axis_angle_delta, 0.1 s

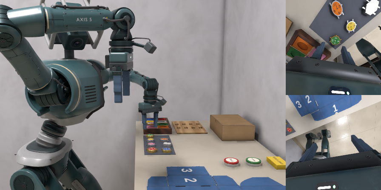R 306 -326 1114, 0 0 -100, 0 -100 0, 110. L 327 275 859, 0 1 -100, -77 -64 0, 53. Base. Camera 463 -1136 1246, -12 98 -16, 99 12 -1

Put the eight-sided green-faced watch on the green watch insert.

right position: 0.0 0.0 0.0
left position: 0.1 -0.9 -1.1; rotation: -0.16 -0.05 0.99 3.0
base: 0.0 0.0 0.0
